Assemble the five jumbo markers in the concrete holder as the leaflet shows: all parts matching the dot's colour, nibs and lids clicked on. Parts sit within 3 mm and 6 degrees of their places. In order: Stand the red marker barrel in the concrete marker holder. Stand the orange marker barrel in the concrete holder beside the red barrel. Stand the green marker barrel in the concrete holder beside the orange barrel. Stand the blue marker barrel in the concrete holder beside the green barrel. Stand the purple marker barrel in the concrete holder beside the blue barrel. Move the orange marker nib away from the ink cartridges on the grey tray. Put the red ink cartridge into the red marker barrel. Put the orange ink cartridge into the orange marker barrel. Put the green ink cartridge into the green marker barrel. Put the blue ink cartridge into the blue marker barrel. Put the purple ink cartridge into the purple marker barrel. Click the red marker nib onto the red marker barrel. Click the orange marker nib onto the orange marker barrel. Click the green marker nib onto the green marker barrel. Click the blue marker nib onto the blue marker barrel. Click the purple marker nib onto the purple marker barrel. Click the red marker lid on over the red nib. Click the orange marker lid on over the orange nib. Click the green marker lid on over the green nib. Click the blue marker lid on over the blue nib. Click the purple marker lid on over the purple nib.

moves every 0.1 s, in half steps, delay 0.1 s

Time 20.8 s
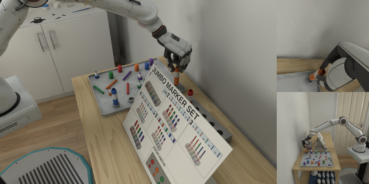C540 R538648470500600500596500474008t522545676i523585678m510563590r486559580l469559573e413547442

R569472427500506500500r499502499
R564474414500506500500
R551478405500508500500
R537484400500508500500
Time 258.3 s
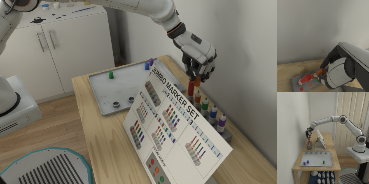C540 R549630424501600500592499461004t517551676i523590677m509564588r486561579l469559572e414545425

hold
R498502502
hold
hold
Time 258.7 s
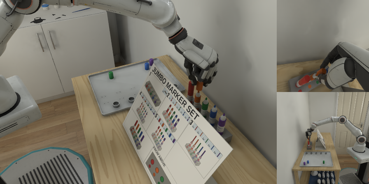C540 R550633423503600500592497461004t517551676i523590677m509564588r486561579l469559572e415546424

R496498500
hold
R498502502
R498510504504500498500
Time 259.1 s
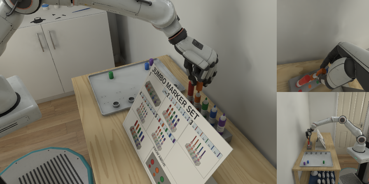C540 R550633423503600500592497461004t517551676i523590677m509564588r486561579l469559572e415545424

R498522504504500496500
R498528500
R496530500
R496528500
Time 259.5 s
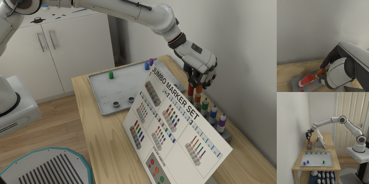C540 R550637424504600502592497461004t517551676i523590677m509564588r486561579l469559572e415546424

R496524500
R494520500
R494518500
R494516500t504518494
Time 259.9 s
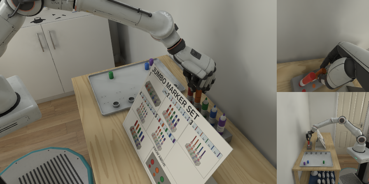C540 R550642423505600502592496461004t517552676i523590677m509564588r486561579l469559572e416547424

R496508500
R498494500
R498488500
R498488500
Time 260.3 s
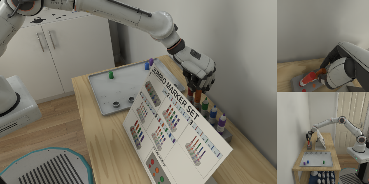C540 R550642423505600502592496461004t517551676i523590677m509564588r486561579l469559572e416547424

hold
hold
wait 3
R496496502
hold
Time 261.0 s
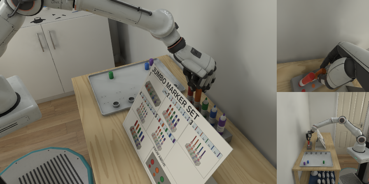C540 R550641423505600502592496461004t518551676i523590677m509564588r486561579l469559572e416547424

hold
hold
R498502502t504523492i503475491m500500501
R498506502t503522493i503477492
R496504500t501507498i501492498
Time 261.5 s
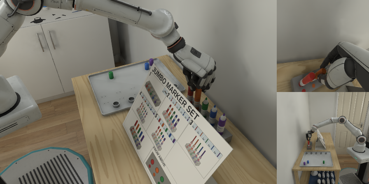C540 R550641424505600502592496461004t518551676i523590677m509564589r486561579l469559572e416547424

R496500500t500499500i500501500m500500499
Rt500499500i500502500m500500499
R498498500t500498500i500502500
Ri500502500
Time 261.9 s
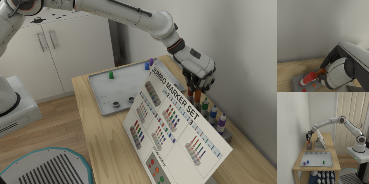C540 R550642424505600502592496461007t517549676i523592677m509564588r486561579l469559572e416547424

Rt501493500i500505500m500499503r500499502l500499502
Rt503490500i499506500m500499508r500496505
Rt503491500i499504500m500497510r500497509l501497507
Rt503494501i499500501m500498510r500499506l501499505
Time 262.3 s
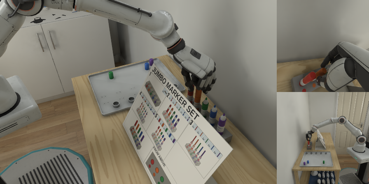C540 R550642424505600502592496461018t519541676i522598677m509562594r486558583l468558574e416547424

Ri499498501m499500508r500500504l502497505
Ri500497500m500500503r500500503l501498504
Rm500501503r500500503l501498504
Rm500501503r500500503
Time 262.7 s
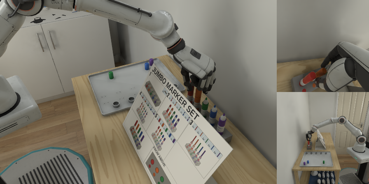C540 R550642424505600502592496461020t521537677i522597678m509561602r486557590l470554581e416547424

Rr500500503l500501502
R498494500
R498478500r500500502l500501502
R496456502i499500500
